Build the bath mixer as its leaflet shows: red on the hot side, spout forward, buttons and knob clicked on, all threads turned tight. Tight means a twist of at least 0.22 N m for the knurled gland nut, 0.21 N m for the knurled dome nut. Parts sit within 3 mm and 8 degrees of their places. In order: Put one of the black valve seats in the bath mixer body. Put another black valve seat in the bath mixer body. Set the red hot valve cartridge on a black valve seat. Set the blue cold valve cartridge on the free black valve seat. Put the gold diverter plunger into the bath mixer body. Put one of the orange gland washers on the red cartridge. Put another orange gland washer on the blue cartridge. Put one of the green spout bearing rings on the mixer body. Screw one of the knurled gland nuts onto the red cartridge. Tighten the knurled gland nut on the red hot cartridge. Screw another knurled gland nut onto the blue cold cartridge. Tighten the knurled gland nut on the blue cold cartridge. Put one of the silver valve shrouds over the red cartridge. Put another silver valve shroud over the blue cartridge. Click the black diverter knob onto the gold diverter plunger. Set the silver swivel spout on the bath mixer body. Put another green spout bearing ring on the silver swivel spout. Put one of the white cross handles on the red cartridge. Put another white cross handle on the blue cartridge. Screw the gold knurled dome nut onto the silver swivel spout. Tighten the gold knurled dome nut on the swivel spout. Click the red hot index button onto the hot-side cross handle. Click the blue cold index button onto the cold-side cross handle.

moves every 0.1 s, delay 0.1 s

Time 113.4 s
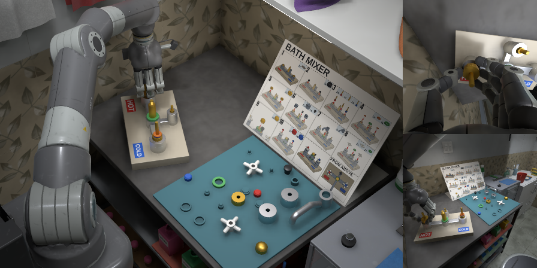C545 R458810617501600500526500404034t500473675i530520676m500530678r470520676e431708528

Rt500499500m500501500
R501500501500497500500t500498500i500502500m500502500r500502500
R501500500500486500500t500497500i500504500m500502500r500504500
R500500499500473500500t500495500i500505500m500503500r500505500
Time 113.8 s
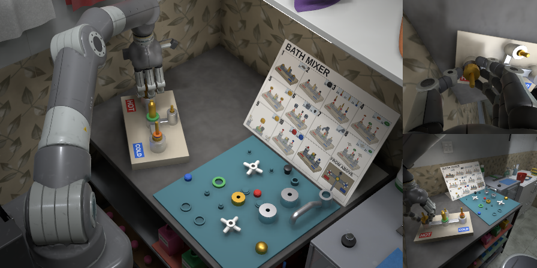C545 R459810618501600501532500405038t500472676i530521676m500533678r470521676e432708528

R499500499500460500500t500494500i500509501m500504500r500509501
R499500499500451499500t500495500i500509501m500501500r500508501
R500500499500448499500i500507501m500498500r500507501
R500499499500448500500t500498500i500504501r500504501
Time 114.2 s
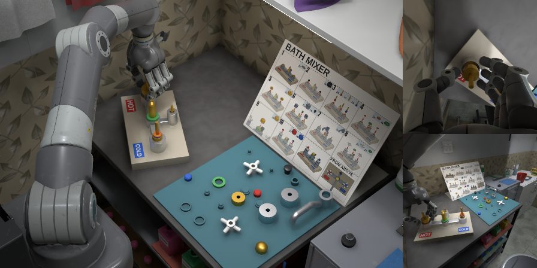C545 R458810617501600501588499453046t500466676i530531677m500535678r470531677e436705527

R500499499500448500500
R500500499500448500500
R500500499500448499500i500501500
R501500499500448499500r500501500
